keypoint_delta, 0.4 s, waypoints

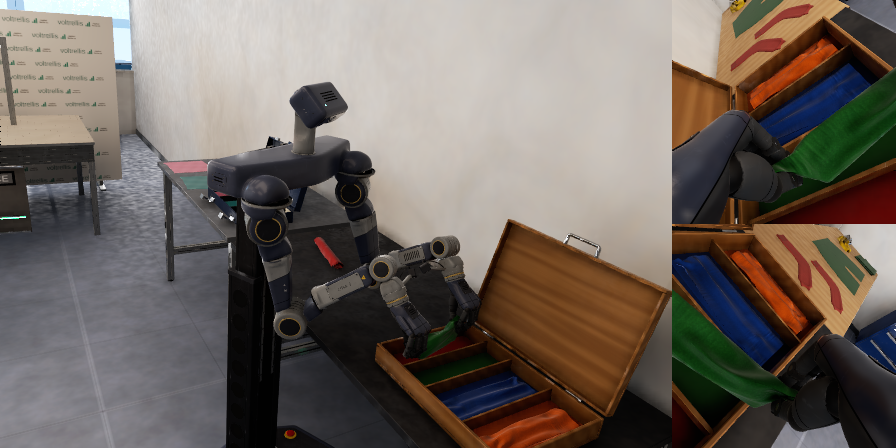R 271 804 1225, 1 100 2, 75 0 -67, 1, tips 12 35 125, 21 50 125, 4 52 126, -12 47 122, -27 49 109. L 420 803 1361, -1 100 -1, -56 0 83, 0, tips 19 -36 126, 21 -52 126, 3 -48 126, -12 -47 122, -27 -48 109. Base. Camera 1799, 3 35 94, 100 -8 0

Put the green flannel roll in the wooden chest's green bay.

R499497505503501496497501502t506527489i498486494m501493496r500500500l500501500 L500498506499500499500500499t498471488i499517493m501507496r500500500l500499500 B498501501
